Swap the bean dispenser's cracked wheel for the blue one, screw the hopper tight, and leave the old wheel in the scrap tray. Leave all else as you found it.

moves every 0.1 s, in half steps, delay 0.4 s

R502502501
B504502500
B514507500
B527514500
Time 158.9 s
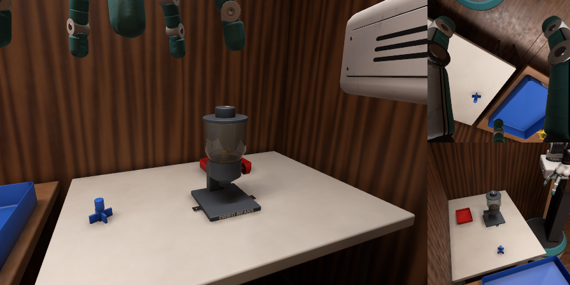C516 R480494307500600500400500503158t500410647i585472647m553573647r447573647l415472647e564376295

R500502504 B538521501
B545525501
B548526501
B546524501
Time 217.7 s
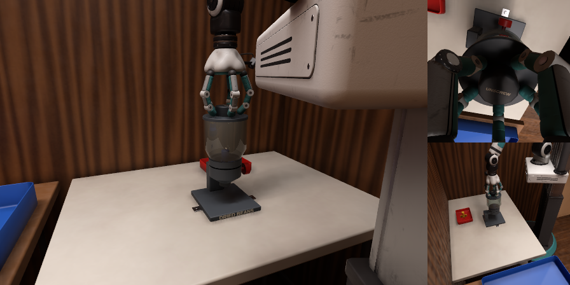C516 R507524415500600500469500405059t500463647i536488647m522531647r478530647l464488647e544384361

Rt500507498i493502498m495493497r505493497l508503497
Rt500518492i479507490m486480489r514481489l523507489
Rt500528486i467511479m478470478r522470478l536511478
R501502498500504500500t500530483i463512475m476467474r524467474l539512474
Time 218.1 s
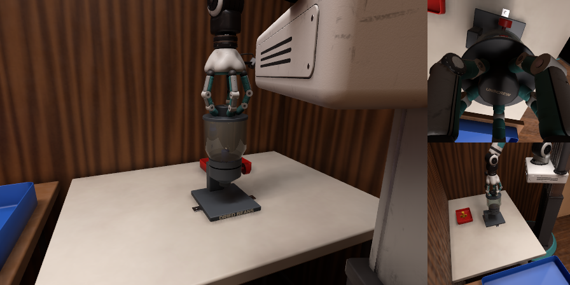C516 R507524415500600500469500405050t500467648i532490647m519527648r481527648l469490648e544384361

R501500498500518500500i464512476r523467475
R501500498500536500500
R501500498500558500500m476469475r521467476
R501500498500578500500m475469475
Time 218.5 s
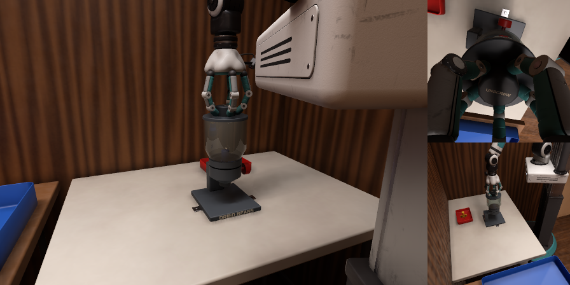C516 R507524415500600500467500406046t500469647i529490646m519525647r482526646l470491647e544384361

R501500498500594500500
R503500499500604500500
R503500499500608500500
R501500498500608500500
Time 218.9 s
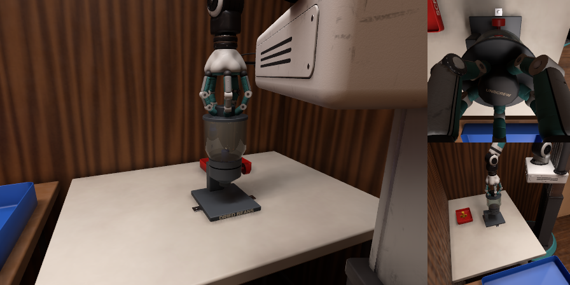C516 R507524415500600500433500426046t500469646i529490646m519525647r482526646l470491646e544384361

R501500498500608500500
R503500499500608500500
R502500501500608500500
R502500501500608500500
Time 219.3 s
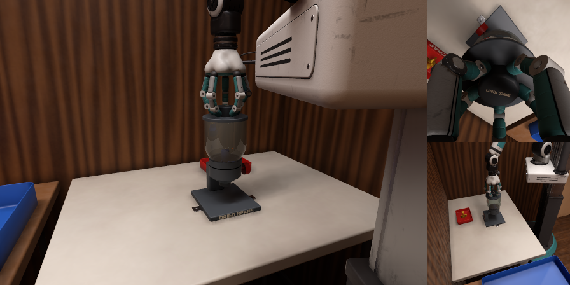C516 R507524415500600500400500494046t500470646i529491646m518525647r482526646l470491646e544384361

R503500499500608500500
R503500499500608500500
R503500499500608500500
R503500499500608500500
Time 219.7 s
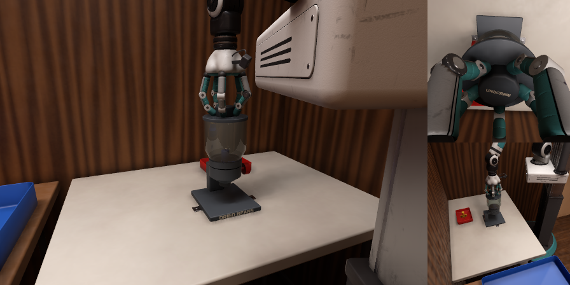C516 R507525414500600500425500567046t500470646i529491646m518525647r482526646l470491646e544384361

R503500499500608500500t500528484i465512477m475469475r521466475
R503500499500608500500
R503500499500610500500
R503500499500610500500
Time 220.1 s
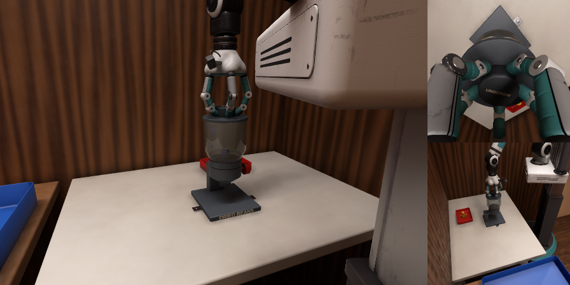C516 R507525415500600500495500600046t500470646i529491646m518525647r482526646l470491646e544384361

R503500499500606500500
R503500499500598500500
R504500497500590500500
R504500497502576501500
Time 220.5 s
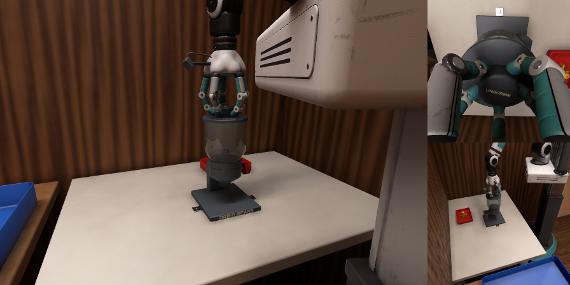C516 R507525415500600500568500573046t500470646i529491646m518525647r482526646l470491646e544384361

R504500497502560501500
R503500499500546500500
R503500499500536500500i465514476m473470474r519465475l538510475
R503500499500528500500
